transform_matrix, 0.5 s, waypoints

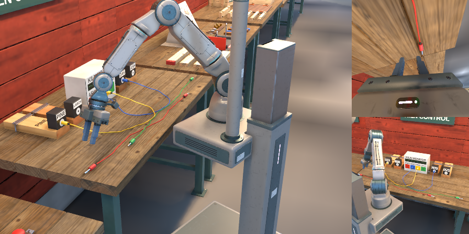R 312 533 99, -3 41 -91, -100 -5 1, 32. Base. Camera -841 1357 856, 59 -68 -43, -75 -66 0
matrix: 0.043 -0.999 -0.026 0.312 -0.910 -0.049 0.411 0.533 -0.412 0.006 -0.911 0.099; gripper: 0.032
base: 0.000 0.000 0.000

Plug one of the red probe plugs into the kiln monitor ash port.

matrix: 0.221 -0.969 -0.113 0.273 -0.881 -0.248 0.402 0.547 -0.418 0.010 -0.909 0.059
